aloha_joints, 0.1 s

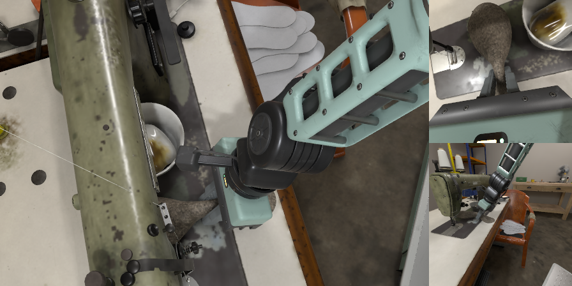R joints -57 58 -16 93 120 5 82, 699 336 776, 45 30 -84, 52 -85 -3, 20. Torso joints 643. Camera 544 454 1455, 25 -29 -92, -93 -34 -14
[-0.999, 1.018, -0.287, 1.627, 2.097, 0.080, 1.437, 0.19, 0.643]

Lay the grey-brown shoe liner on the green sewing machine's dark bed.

[-1.022, 1.027, -0.321, 1.630, 2.117, 0.104, 1.438, 0.41, 0.643]
